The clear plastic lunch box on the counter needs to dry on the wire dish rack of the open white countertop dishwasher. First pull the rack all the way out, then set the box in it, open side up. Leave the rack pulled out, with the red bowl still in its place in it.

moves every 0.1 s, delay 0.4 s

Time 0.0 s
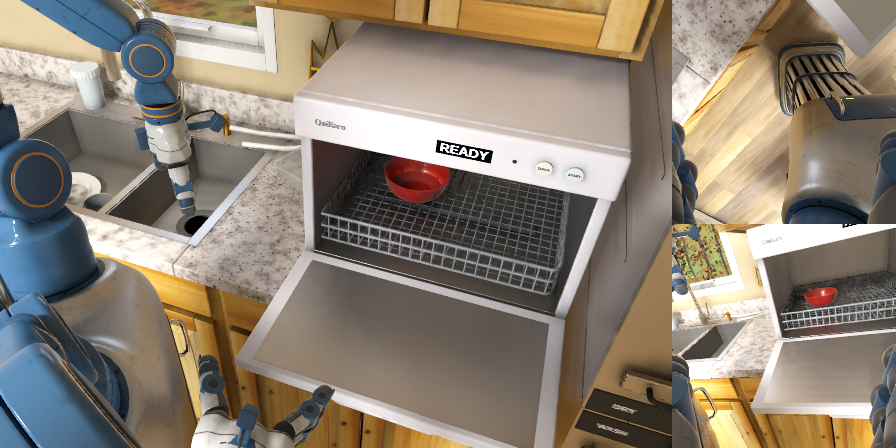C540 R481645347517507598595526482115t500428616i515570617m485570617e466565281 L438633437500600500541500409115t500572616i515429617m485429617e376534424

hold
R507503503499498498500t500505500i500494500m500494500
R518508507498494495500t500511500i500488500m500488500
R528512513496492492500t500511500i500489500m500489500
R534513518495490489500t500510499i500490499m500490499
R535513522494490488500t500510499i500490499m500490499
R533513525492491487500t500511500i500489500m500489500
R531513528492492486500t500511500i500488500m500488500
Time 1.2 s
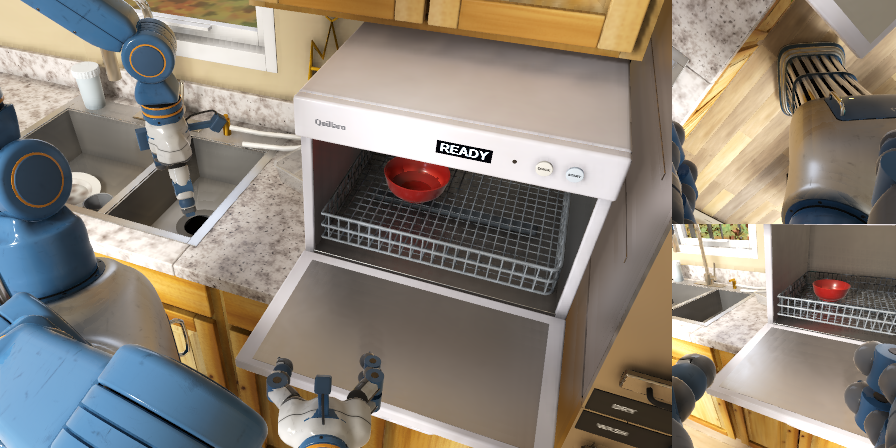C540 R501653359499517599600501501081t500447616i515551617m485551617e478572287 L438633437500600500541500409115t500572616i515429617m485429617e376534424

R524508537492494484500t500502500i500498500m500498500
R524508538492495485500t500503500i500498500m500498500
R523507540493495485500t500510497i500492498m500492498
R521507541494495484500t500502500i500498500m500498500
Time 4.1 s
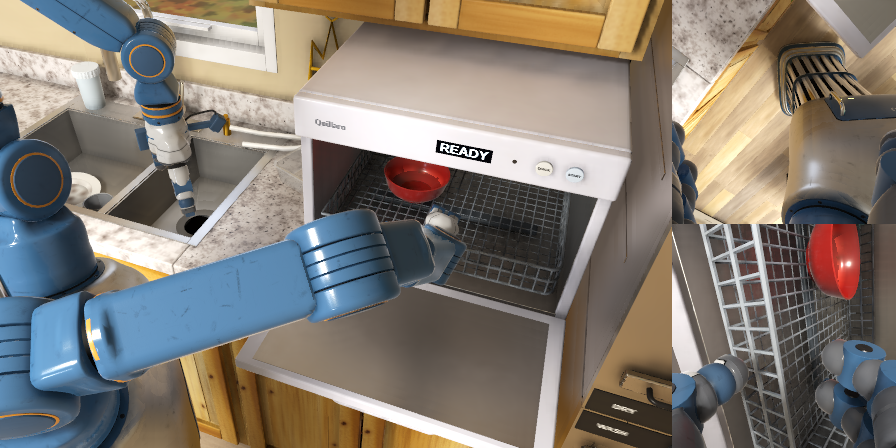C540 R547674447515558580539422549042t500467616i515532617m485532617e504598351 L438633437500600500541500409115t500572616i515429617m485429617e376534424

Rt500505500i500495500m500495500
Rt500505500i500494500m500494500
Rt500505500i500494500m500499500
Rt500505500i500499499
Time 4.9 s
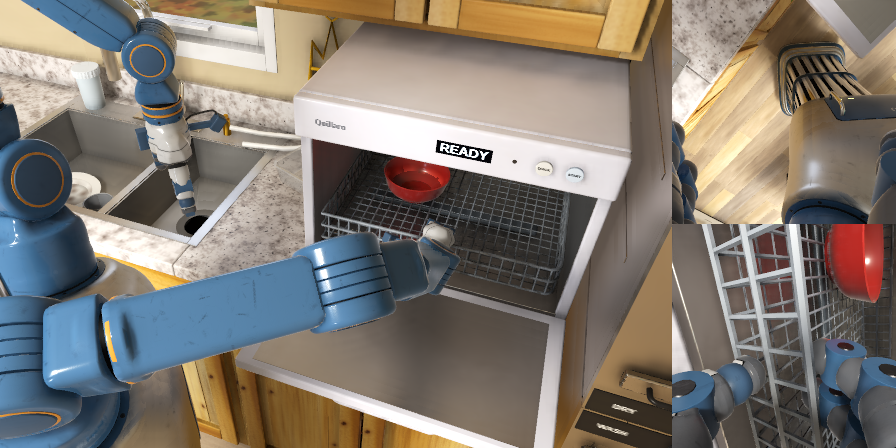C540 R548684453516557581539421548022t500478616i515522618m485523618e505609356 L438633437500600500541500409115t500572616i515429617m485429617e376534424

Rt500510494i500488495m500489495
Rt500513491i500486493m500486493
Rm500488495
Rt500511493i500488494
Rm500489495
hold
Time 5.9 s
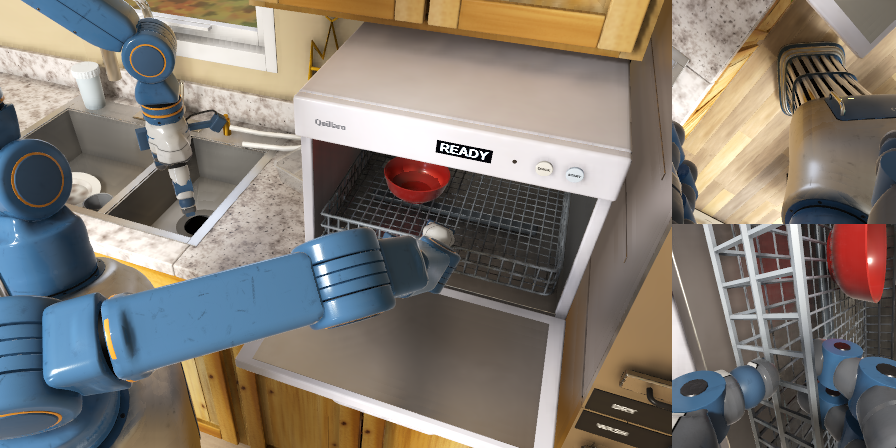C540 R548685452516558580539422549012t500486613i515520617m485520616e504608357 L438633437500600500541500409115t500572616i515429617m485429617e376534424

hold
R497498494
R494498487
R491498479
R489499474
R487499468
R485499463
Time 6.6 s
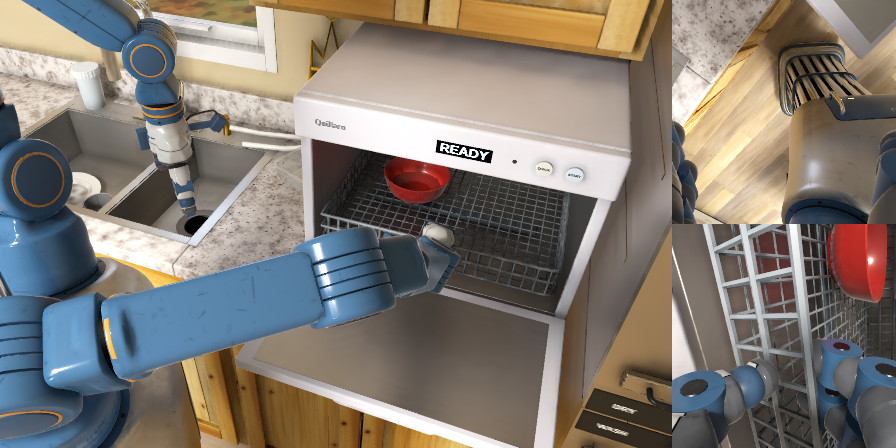C540 R548685452516558580539422549012t500485613i515520617m485520616e505608355 L438633437500600500541500409115t500572616i515429617m485429617e376534424

R483499458
R482499455
R481499454
R481499454
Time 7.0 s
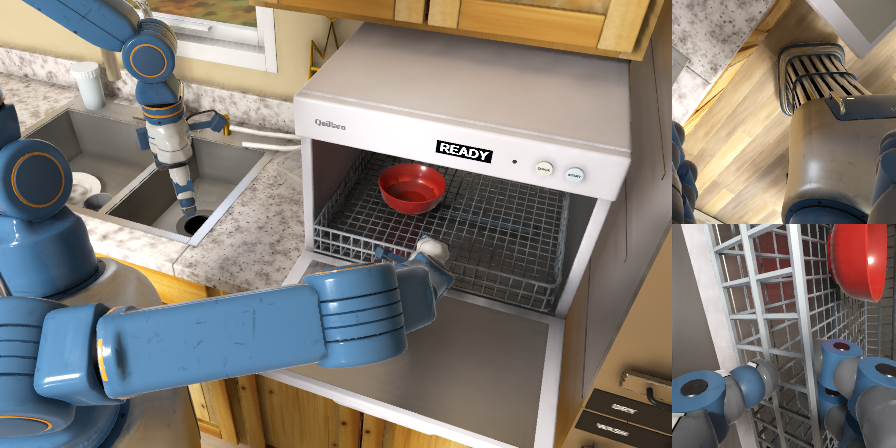C540 R544685441516558580539422549012t500485613i515520617m485520616e507607341 L438633437500600500541500409115t500572616i515429617m485429617e376534424

R481499454
R481499455
R482499456
R482499457
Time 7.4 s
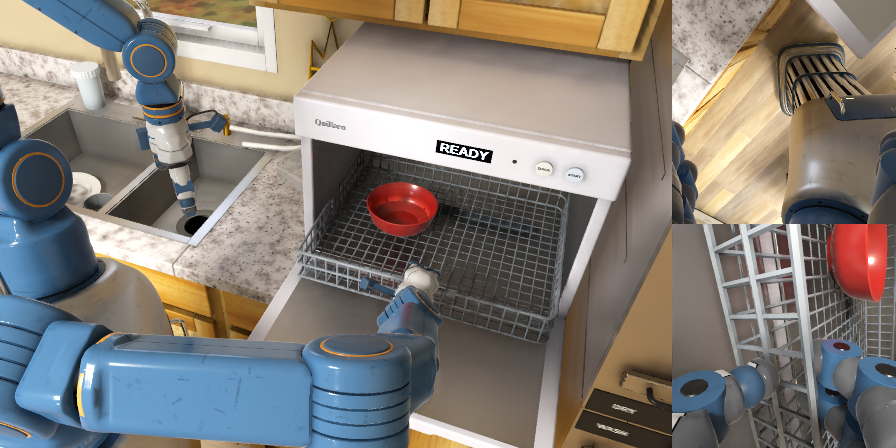C540 R536685421516558580539422549012t500485613i515520617m485520616e507609318 L438633437500600500541500409115t500572616i515429617m485429617e376534424

R484499461
R486499467
R488500474
R490500479
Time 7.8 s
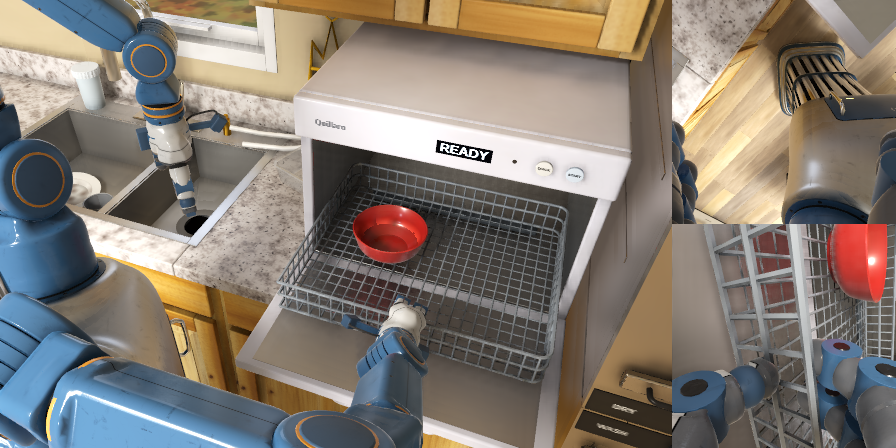C540 R529685401516558580539422549012t500485613i515520617m485520616e500608298 L438633437500600500541500409115t500572616i515429617m485429617e376534424

R492499484
R494499489
hold
hold
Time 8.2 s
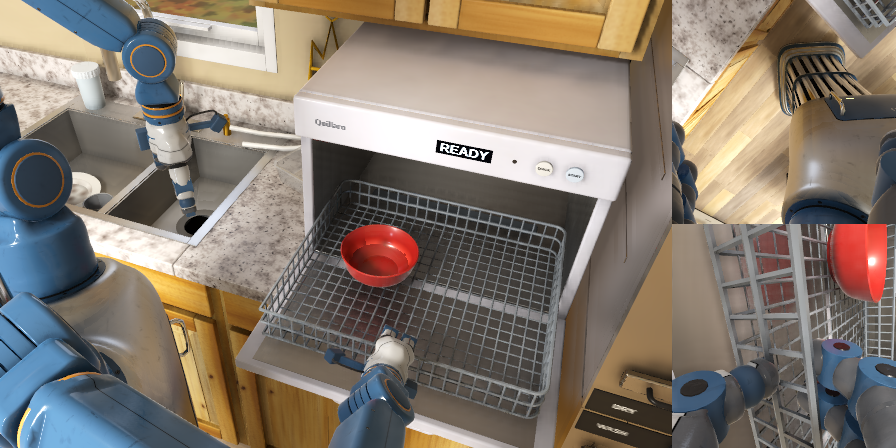C540 R523685386516558580539422549012t500485613i515520617m485520616e493606285 L438633437500600500541500409115t500572616i515429617m485429617e376534424

hold
R497499495t500507496i500491496m500492496 L505500512498502498500t500498500i500503500m500503500
R497498495t500502499i500497499m500497499 L513501527496505497500t500492500i500509500m500509500
Rt500499500i500500499m500500499 L519503538495507495500t500488500i500512500m500512500
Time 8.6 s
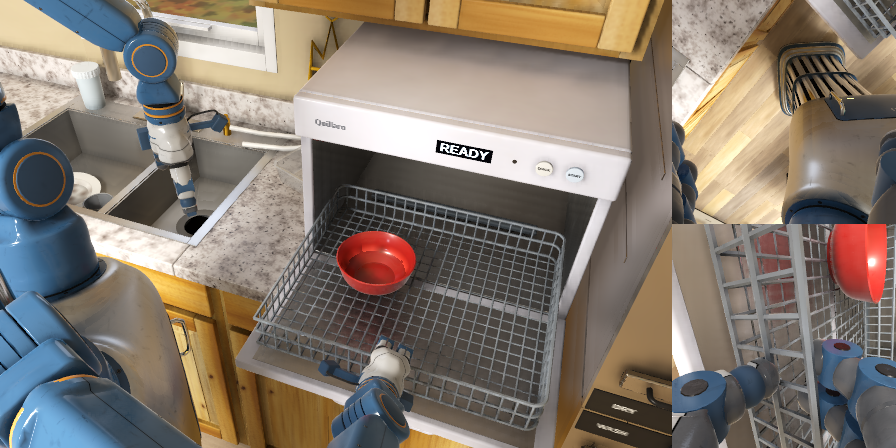C540 R522685383515558580539422549012t500486613i515520617m484520617e490605282 L439634437500600500541500409115t500572616i515429617m485429617e376534424

Ri500501500m500500499 L520506543495508494500t500489500i500511500m500511500
R498499496t500498500i501501499m501500499 L520509545495509492500t500489499i500511499m500511499
R499499496t500497500i501501499m501500499 L520511546495509491500t500489500i500511500m500511500
R499494495t500492501i501504499m501503499 L519513547496509490500t500489500i500511500m500511500
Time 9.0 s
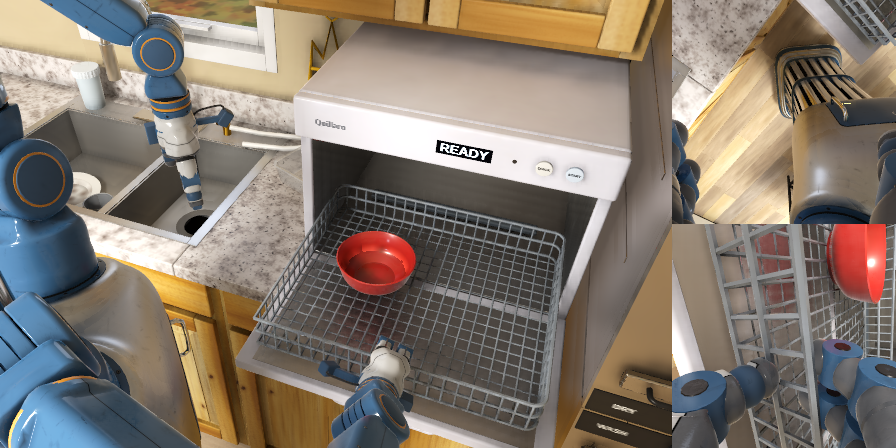C540 R522684382515558580539422549013t500485614i515521618m484521617e490605282 L442634443502600496538496408114t500569616i515433618m485433618e379535430

R499487493t500485502i500510499m501509499 L518515547498510488500t500489500i500512500m500512500
R499479490t500480502i500516499m501516498 L516517546499511487500t500489500i500511500m500511500
R499473486t500481501m501517498 L515519546500511487500t500489500i500512500m500512500
R501475475t500486501m500510500 L514522547501511487500t500488500i500512500m500512500e501529538
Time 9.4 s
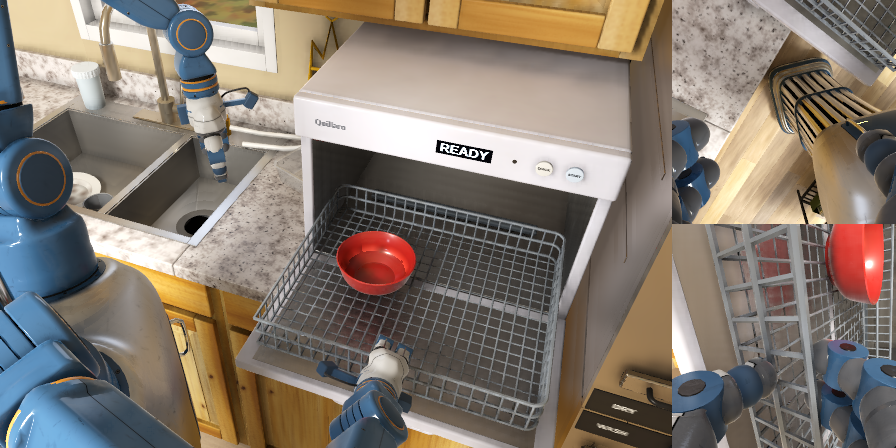C540 R521684382515557581539422548019t500484614i515524618m484525618e490606281 L451638463512598487524484404086t500556616i515447617m485447617e385539446

R502481464t500492500m500503500 L513523546502511486500i500508500m500508500e497534539
R502486458i500502500 L511524544502511485500t500493499i500505499m500505499
R502490458 L509524542503511485500t500498500i500502500m500502500
R503493464 L507525541505510485500t500496499i500503499m500503499
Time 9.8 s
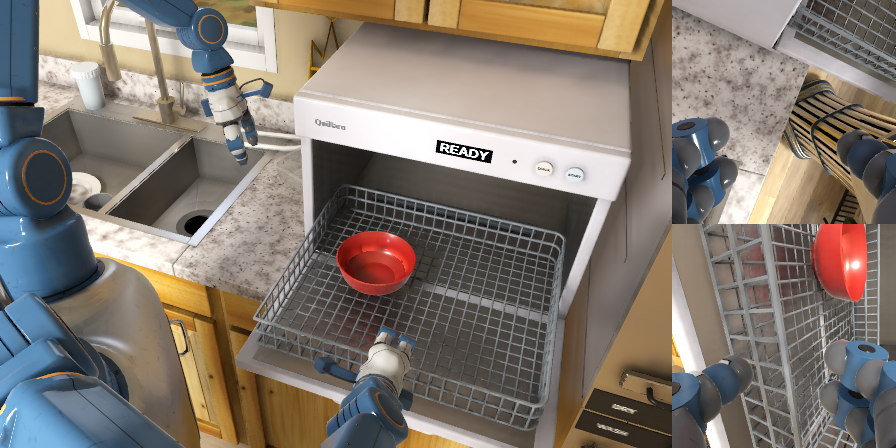C540 R520676378516557581539421548048t500466616i515536617m485538617e486596279 L458645484527595481505479402062t500543616i515459618m485459618e389549462

R503495473 L507526540505510485500t500489496i500509497m500509497
R501497486 L506527539506510485500t500498500i500501500m500501500
R500499496 L504527538506510485500t500493498i500506499m500506499
L503527536507509485500t500503501i500498501m500499501
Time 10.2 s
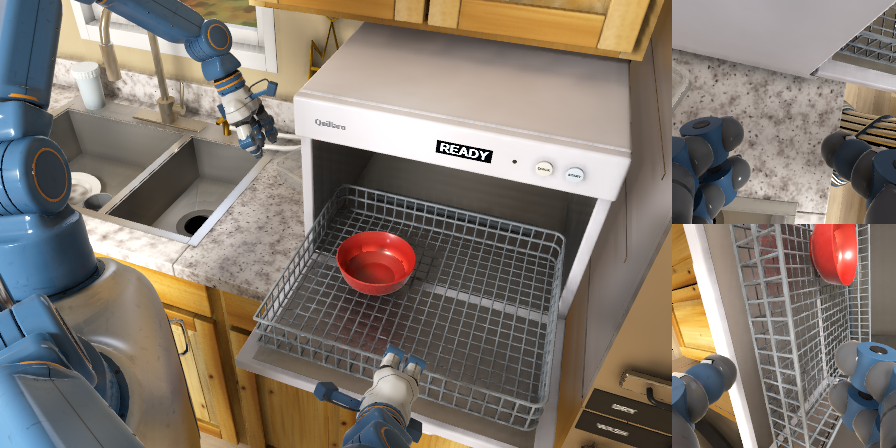C540 R521669361516557581539421548060t500459616i515540617m485541617e476584275 L463656504542588478484483403045t500535616i515466617m485466617e387565479

R500500500 L502527534508509486500t500503501i500499501m500499501
L501527533509509486500
L501527532509508486500
L500526529509507487500
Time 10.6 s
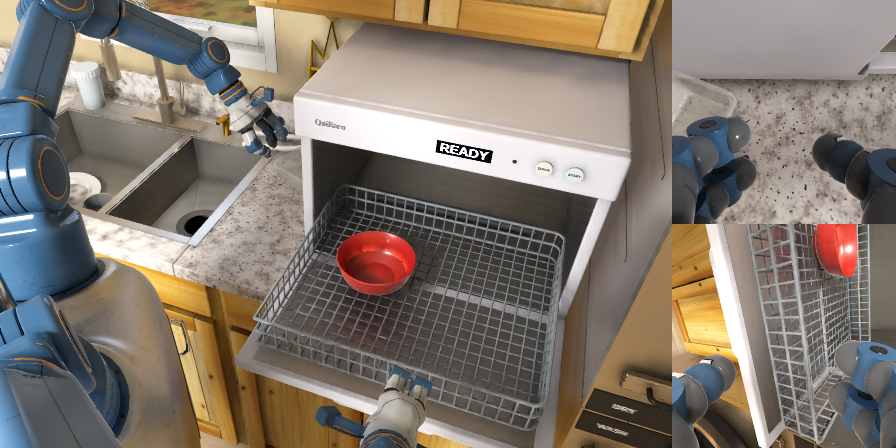C540 R522667353516557581539421548060t500458616i515540617m485541617e472581273 L465668521557579477467496406036t500529615i515471616m485471616e383586490

L500524526509506488500
L500520520508505490500
L499515514506503492500
L500508508
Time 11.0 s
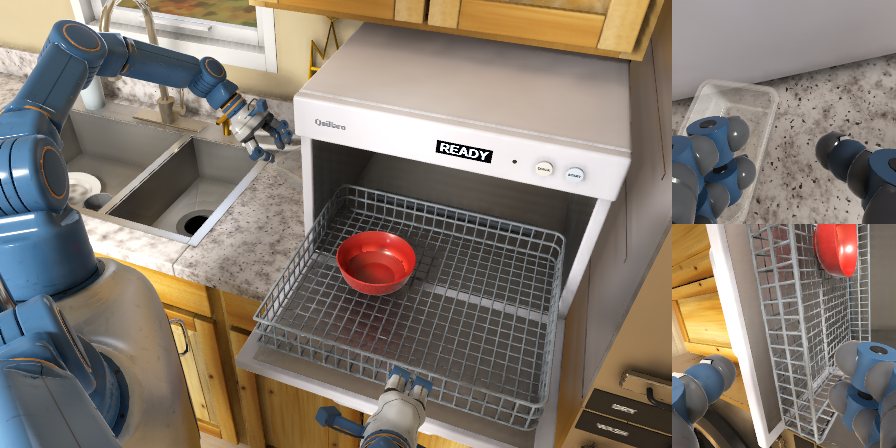C540 R522667353516557581539421548060t500458616i515540617m485541617e473581273 L466679534568569477456514411038t500531615i515470617m485470617e382609496

L500503502501500499500
L500499500
hold
L499499500500500500500
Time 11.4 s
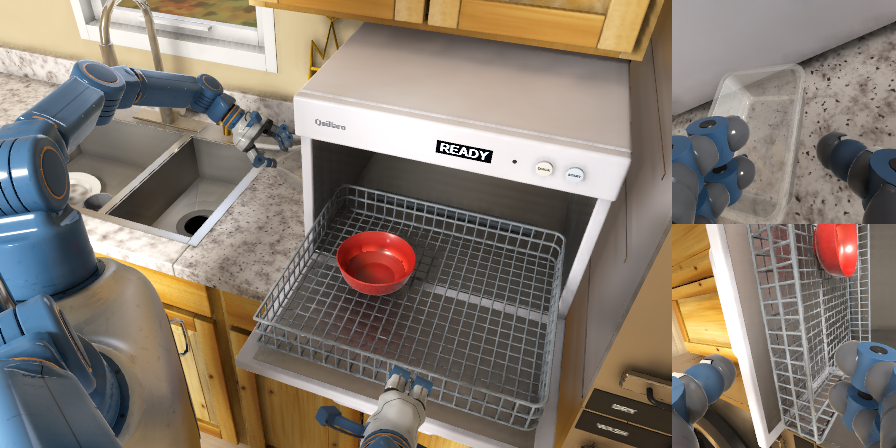C540 R522667354516557581539421548060t500458616i515540617m485541617e473581274 L465689544577560478452532418039t500532616i515470617m485470617e387626496

hold
hold
R500501500 L500500500
hold
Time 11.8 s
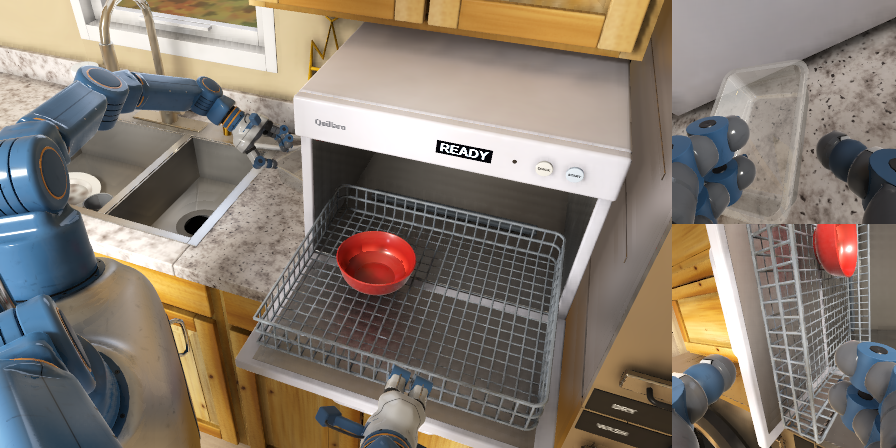C540 R522667353516557581539421548060t500458616i515540617m485541617e473581273 L465690546578559479453534419039t500532616i515470617m485470617e387628495

hold
hold
L506507498t500496500i500505500m500505500
L512515496500499500500
L516522495t500496500i500505500m500505500
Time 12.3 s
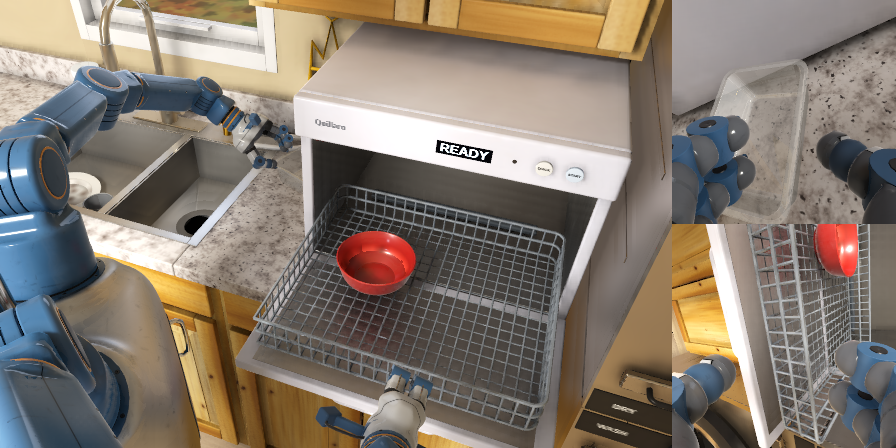C540 R522668354516557581539421548060t500458616i515540617m485541617e473582273 L465690546578559479453534419039t500532616i515470617m485470617e387628495

L516525496500498500500t500496500i500505500m500505500
L513525496t500496500i500505500m500505500
L509522498500498499500t500496500i500505500m500505500
L506518500t500496500i500505500m500505500
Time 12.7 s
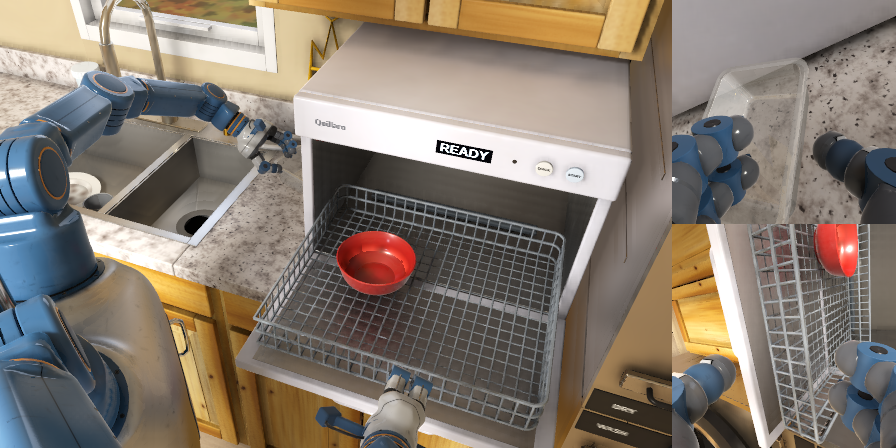C540 R522668353516557581539421548060t500458616i515540617m485541617e473582273 L469695545578559480453534418033t500529616i515473617m485473617e390630495

L503513501500499500500t500496500i500506500m500506500
L501507501t500496500i500506500m500506500
Lt500495500i500506499m500506499
Lt500495500i500506500m500506500
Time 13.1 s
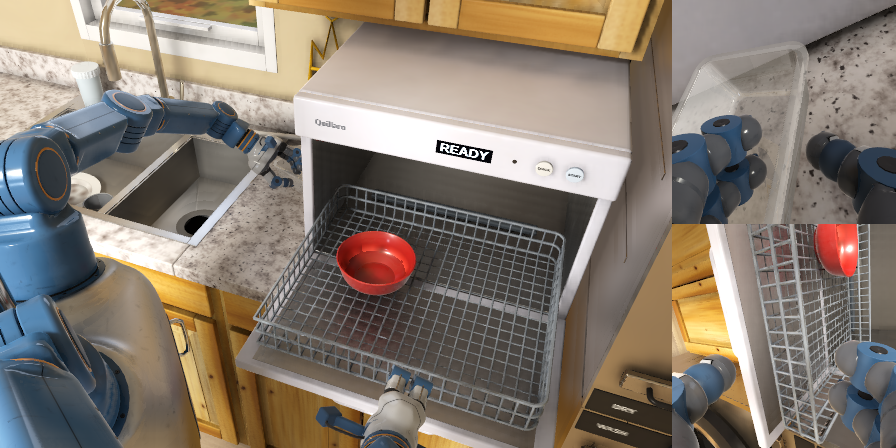C540 R522668354516557581539421548060t500458616i515540617m485541617e473582273 L474704543579558481455534417025t500525616i515477618m485477618e397639493

Lt500495500i500507502m500507502
Lt500495500i500507502m500507502
Lt500495500i500508500m500508500
Lt500495500
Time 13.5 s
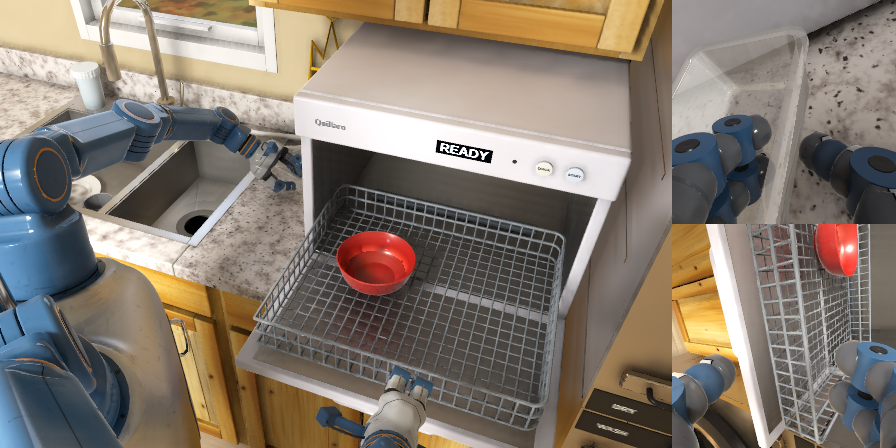C540 R522668354516557581539421548060t500458616i515540617m485541617e473582273 L475708544579558482456534417014t500520616i515484618m485484618e401643491

Lt500495500i500504499
L500500499t500498498m500502499
Lt500493495i500508496m500507496
Lt500488491i500513492m500513493
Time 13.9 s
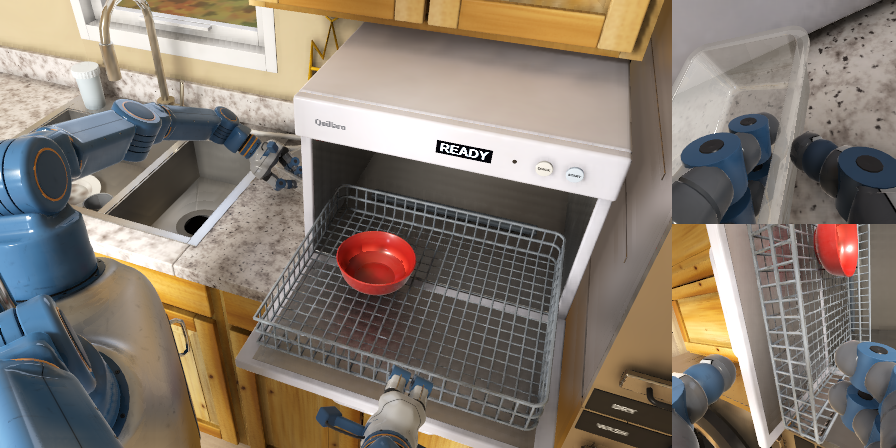C540 R522668354516557581539421548060t500458616i515540617m485541617e473582273 L475708544579558482456534417003t500515616i515489620m485490620e401643491

Lt500486490i500514491m500513492
Li500513493
Li500513493m500512493
hold
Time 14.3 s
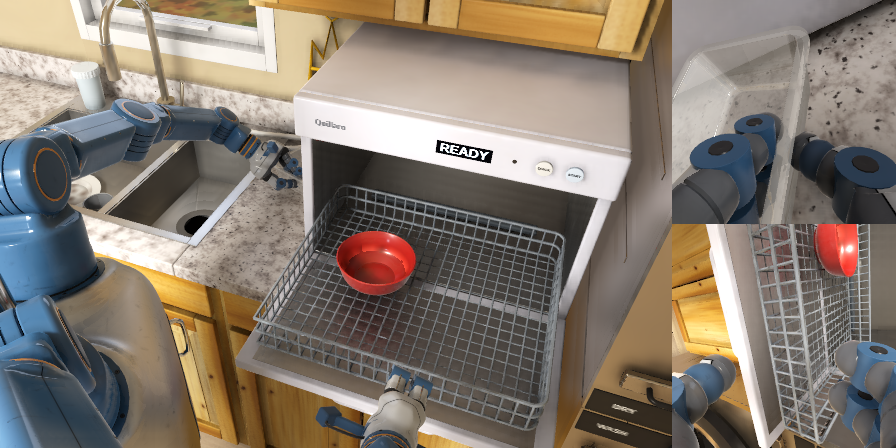C540 R522668354516557581539421548060t500458616i515540617m485541617e473582273 L475708544579558482456534417000t500513615i515491620m485492620e401642491

Li500513492
L498494500
L494486500
L488477498
R499499499 L482469494500501500500e460471509
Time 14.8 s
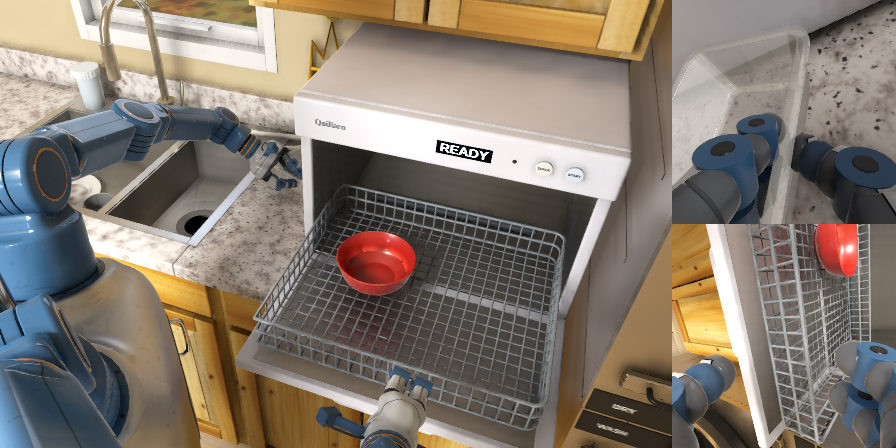C540 R522668354516557581539421548060t500458616i515540617m485541617e473582273 L475708544579558482456534417000t500513615i515492620m485492619e401643491

L476468485500504499500e457469507
L471473472500508499500e454469502
L469478463500511499500
L470480460500513499500
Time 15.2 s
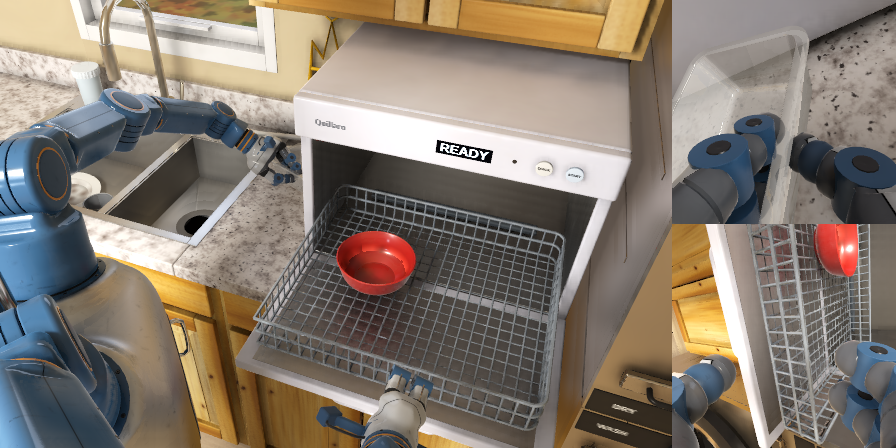C540 R522668354516557581539421548060t500458616i515540617m485541617e473582273 L473704544579558482456534417000t500512615i515491620m485493619e394636494

L471481458499513499500
L472482457499513499500
L474481456499513499500
L476481455499512500500
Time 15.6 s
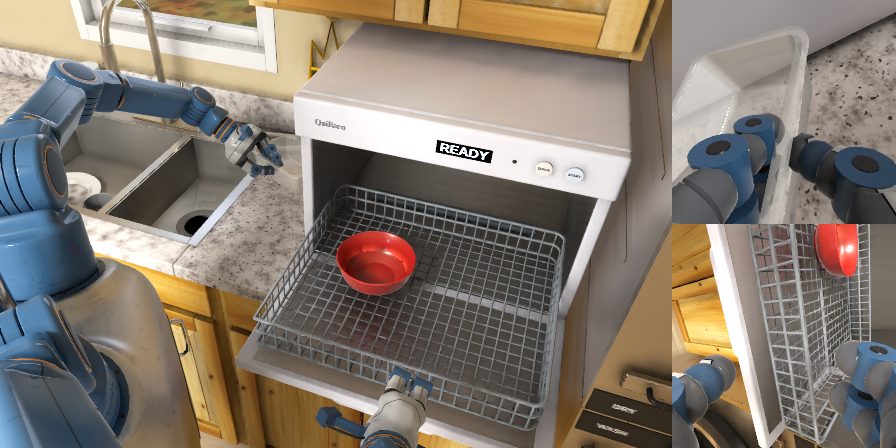C540 R522668353516557581539421548060t500458616i515540617m485541617e473582273 L461691533577558474448535422000t500512615i515491620m485493619e374623495

L480480454499512499500
L483480453499512499500e480481489
L487480452498512499500t500488492i501515492m501511494e485481490
L490481451498512498500e489482491
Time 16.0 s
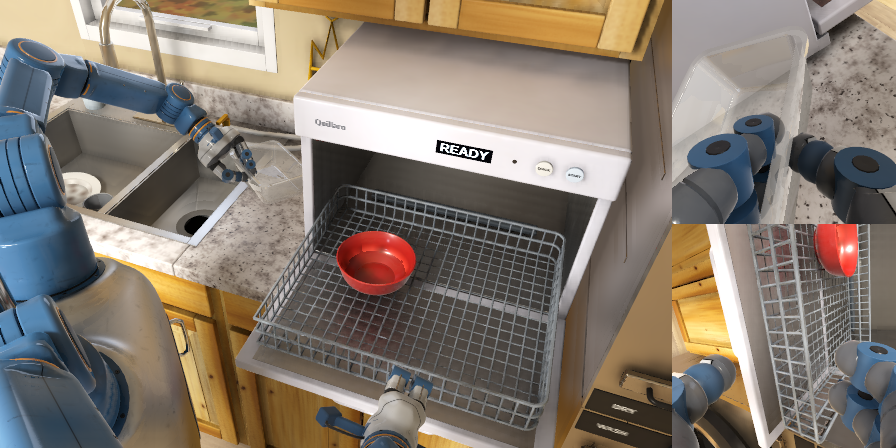C540 R522668353516557581539421548060t500458616i515540617m485541617e473582273 L449683514572557460435534433000t500512615i515491620m484493619e361612491

L494481450498511498500e492483492
L498481450498510498500e494484493
L502481450498510498500e499485495
L506482450498509499500e502487497
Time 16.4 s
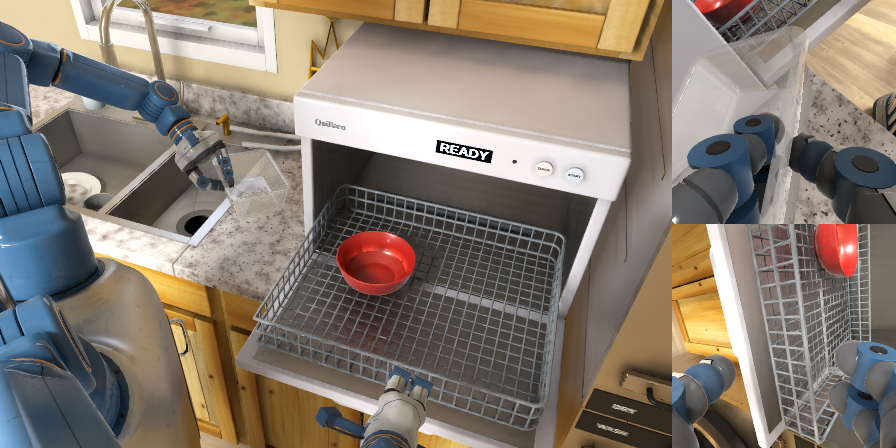C540 R522668353516557581539421548060t500458616i515540617m485541617e473582273 L441674493564556448424534444000t500512615i515491620m485493619e352601486

L512484451499508499500
L518485452499507499500
L525487455499505500500
L532490459500503501500
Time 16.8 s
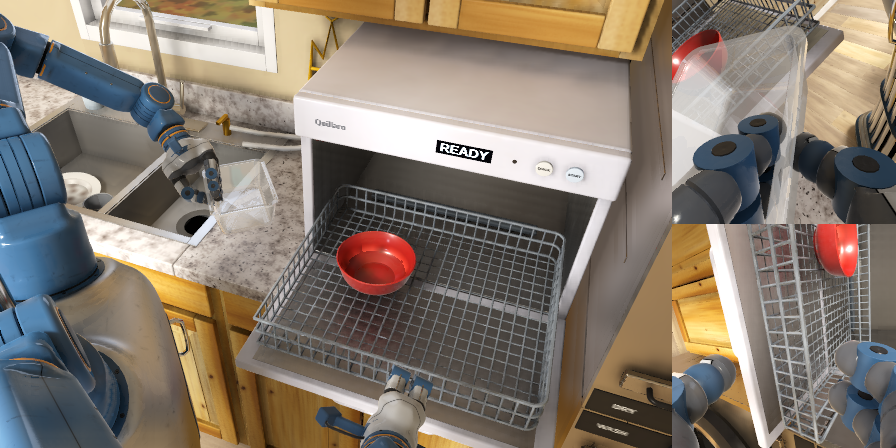C540 R522668353516557581539421548060t500458616i515540617m485541617e473582273 L440666471556553437417535456000t500513615i515492620m485493619e350594483

L538491464
L542492468500499500500
L544494471500497500500
L546495472500496500500
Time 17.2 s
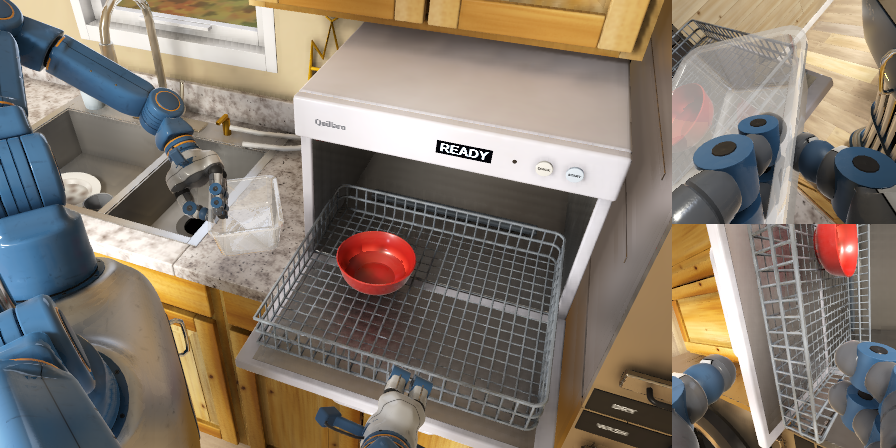C540 R522668353516557581539421548060t500458616i515540617m485541617e473582273 L448660450550552431413535464000t500513615i515492620m485493619e356589485

L548495474500494500500
L548495475500493500500
L549496476500492499500
L549497477501491499500
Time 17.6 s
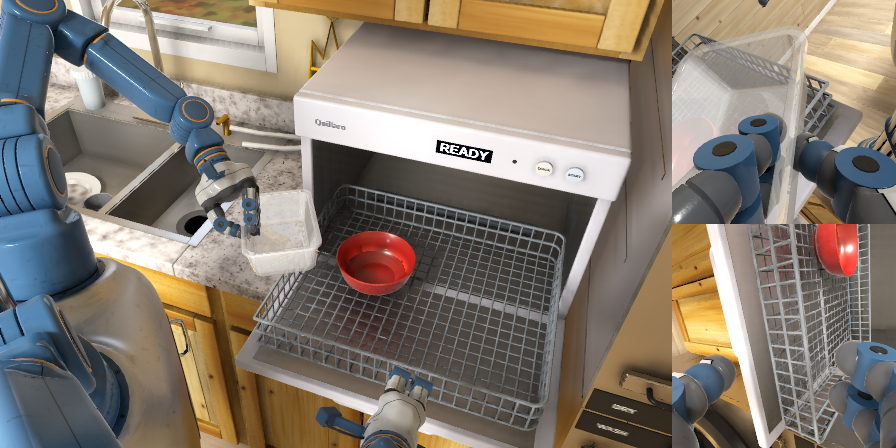C540 R522668353516557581539421548060t500458616i515540617m485541617e473582273 L466657435549553431413533464000t500513615i515492620m485493619e375588490

L549499478501490500500
L550500479501489500500
L551501480502488499500
L551502481502488499500
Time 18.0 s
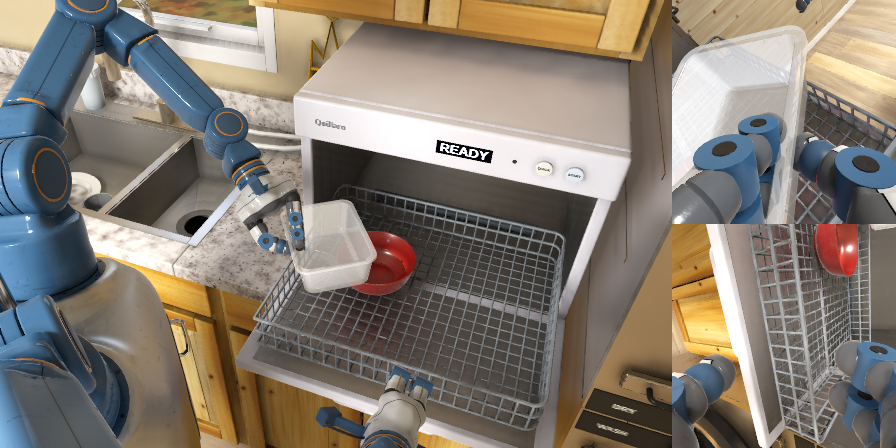C540 R522668353516557581539421548060t500458616i515540617m485541617e473582273 L487655424555553436417533456000t500513615i515492619m485493619e398587491

L551503481502487500500
L552504481502486500500
L549507482502486499500
L544510484502487500500
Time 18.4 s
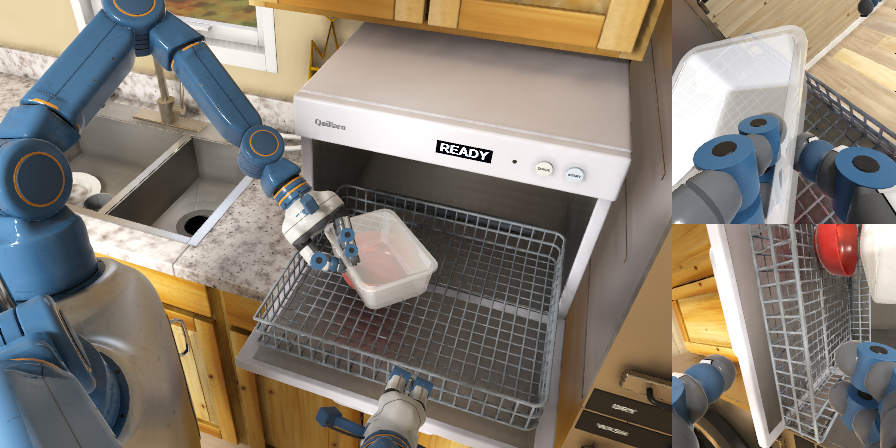C540 R522668353516557581539421548060t500458616i515540617m485541617e473582273 L508656414564554446424534444000t500513615i515492619m485493619e421585483

L533514488502490500500
L520518492501493500500
L510516497
L504508500
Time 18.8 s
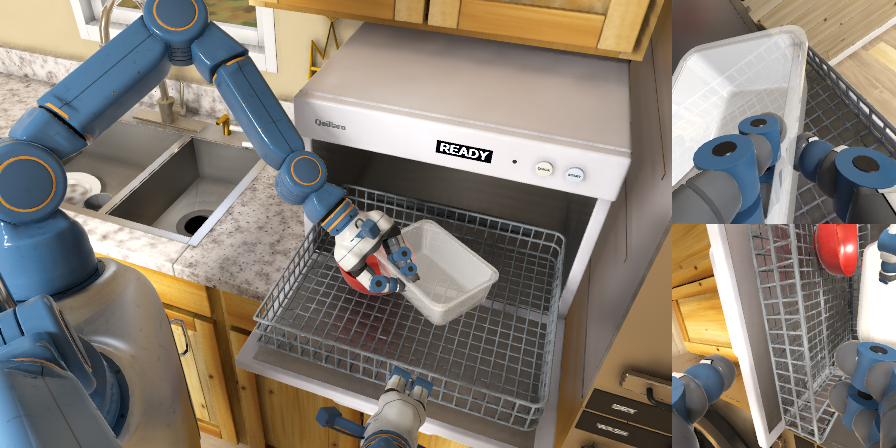C540 R522668353516557581539421548060t500458616i515540617m485541617e473582273 L530658406573555460436535432000t500513615i515492619m485493619e442584469

hold
hold
hold
L501509500
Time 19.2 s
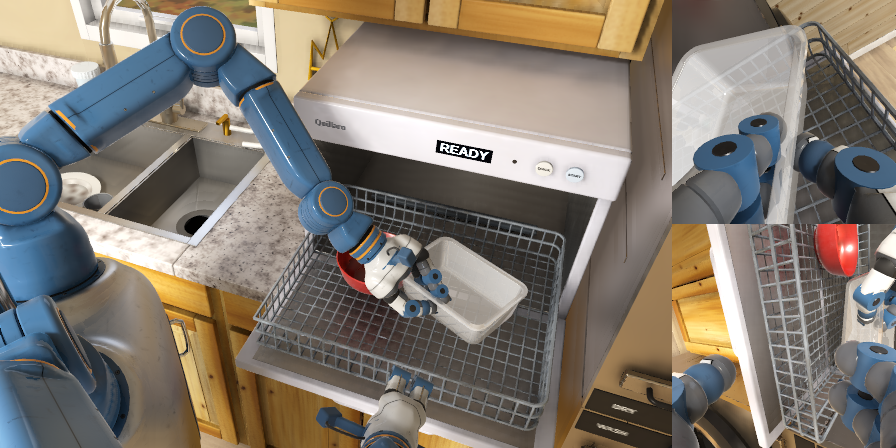C540 R522668353516557581539421548060t500458616i515540617m485541617e473582273 L540665402576557468443536426000t500513615i515492619m485493619e452588460

L501519501500500502500
L501525501499500503500
L501527500499500502500
L500525500499500501500
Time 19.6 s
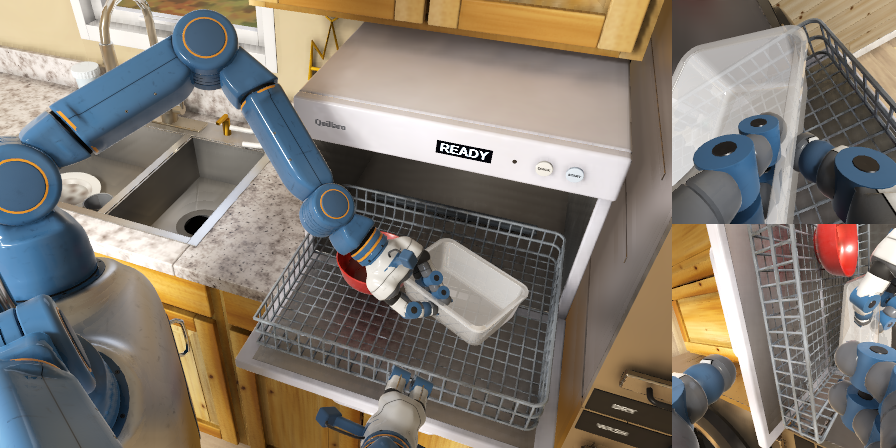C540 R522668353516557581539421548060t500458616i515540617m485541617e473582273 L540666402576556469443536426000t500513615i515492619m485493619e452589460

L500520500499500501500
L500515500
L500510500
L499505500500500500500
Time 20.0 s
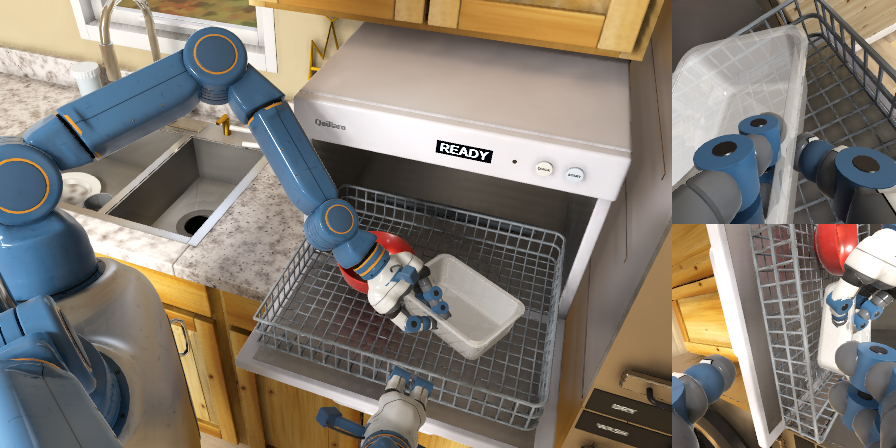C540 R522668353516557581539421548060t500458616i515540617m485541617e473582273 L541676402574559468442533425000t500513615i515492619m485493619e455597460

hold
hold
hold
hold
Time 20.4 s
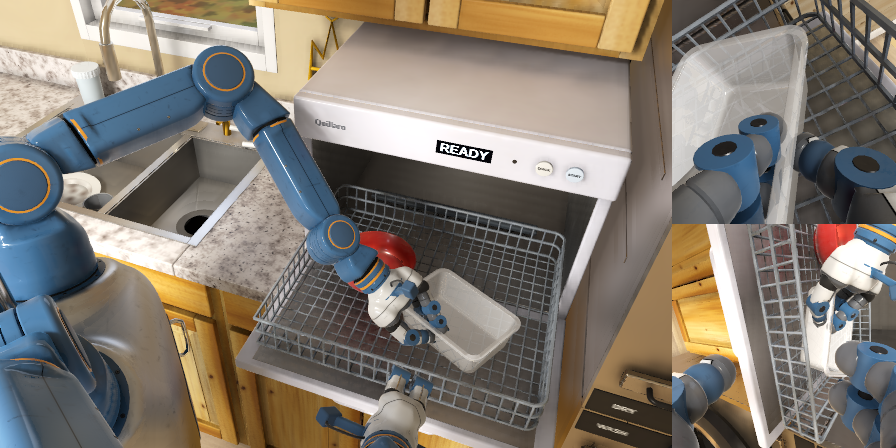C540 R522668353516557581539421548060t500458616i515540617m485541617e473582273 L541683402574559467442532425000t500513615i515492619m485493619e456603461

L500498500t500490493i500510494m500508496
Lt500496498i500503499m500503499
Lt500501500i500499500m500499500
Lt500501500i500499498m500499497
Lt500501499i500496498m500500495
L499498500t500501499i500499495m500498496
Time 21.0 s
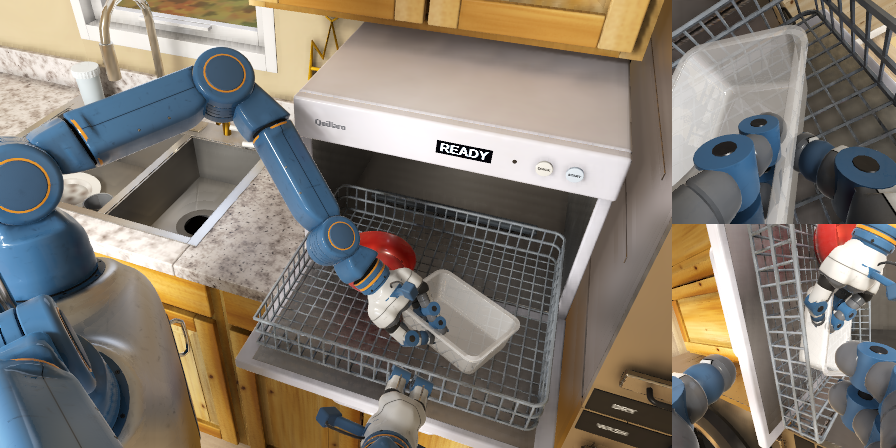C540 R522668353516557581539421548060t500458616i515540617m485541617e473582273 L541684402574559467442531425000t500513615i515492619m485493619e456604461

L498494500t500505499i500490497m500488498
L497488501t500512500i500482498m500480500
L496481501t500520499i500475497m500480501
L494475501t500521500i500479500m500478502
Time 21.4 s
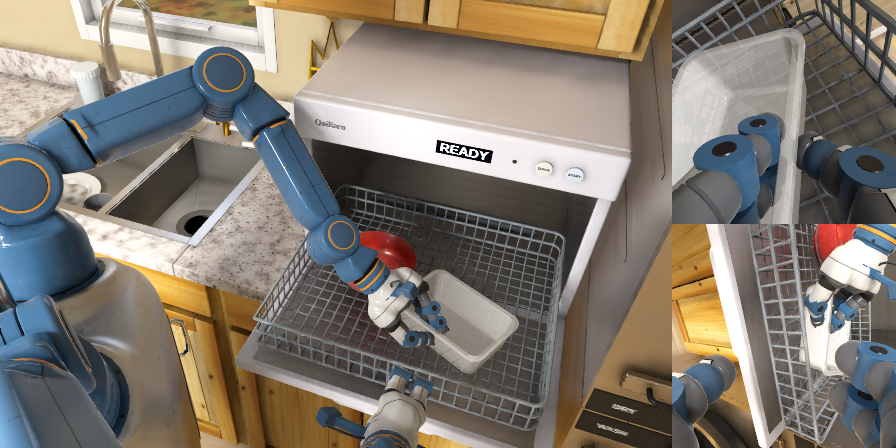C540 R522668353516557581539421548060t500458616i515540617m485541617e473582273 L541684402574559467442531425001t500516616i515491620m485493618e456603461

L492468503t500518500i500480501m500480501
L489464505t500510501i500487502
L483462507m500491500
L478462509500500501500
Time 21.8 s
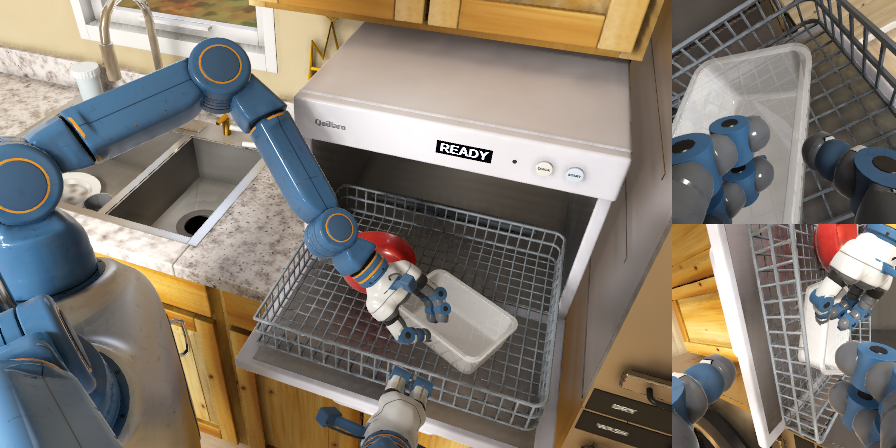C540 R522668353516557581539421548060t500458616i515540617m485541617e473582273 L540679403574559467442532425024t500526615i515479616m485479616e455599461

L477466510
L479471509
L482476508
L486481506
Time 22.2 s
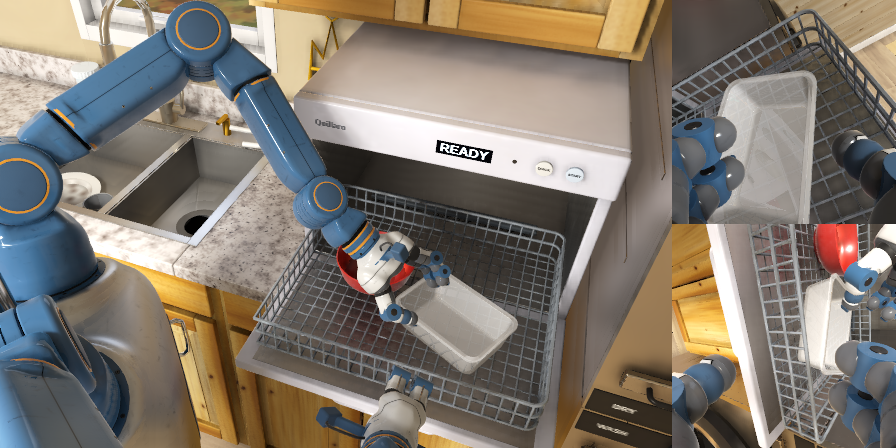C540 R522668353516557581539421548060t500458616i515540617m485541617e473582273 L536666404574559468442532425057t500541616i515462617m485462617e448584462

L492489504
hold
hold
hold
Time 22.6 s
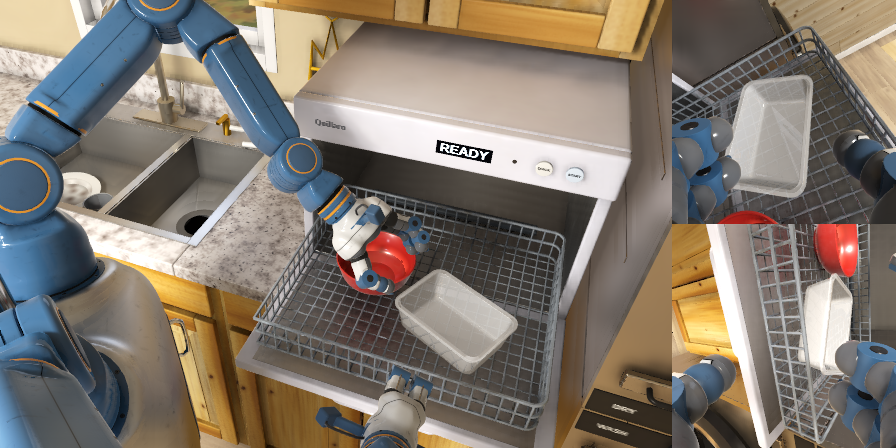C540 R522668353516557581539421548060t500458616i515540617m485541617e473582273 L526650409573560468442531425060t500542616i515460617m485460617e437570463

hold
hold
hold
hold
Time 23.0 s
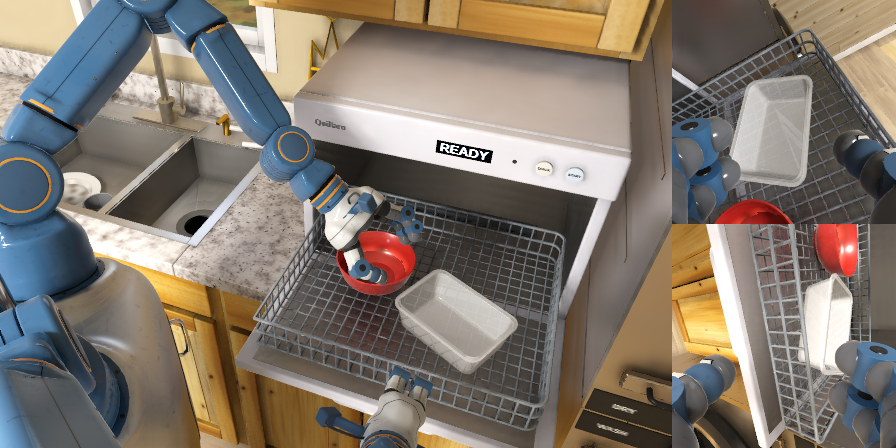C540 R522668353516557581539421548060t500458616i515540617m485541617e473582273 L524648410573560468442531425060t500542616i515460617m485460617e434568463

hold
hold
hold
hold
